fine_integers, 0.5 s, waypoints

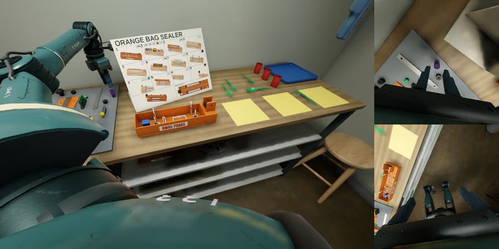R 411 -65 384, 0 0 -100, 0 -100 0, 110. L 386 698 88, -1 1 -100, -11 -99 -1, 32. Base. Head 34 46. Camera 96 46 432, 57 39 -72, 57 -82 0
41141,-6538,38442,-31414,3,-4,11000,38565,69798,8768,-31297,1771,104,3179,0,0,0,6010,7997

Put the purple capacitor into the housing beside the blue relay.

41146,-6534,38430,-31416,2,1,11000,38731,69748,4628,-31359,1775,0,3179,-2,-12,1,6004,7992
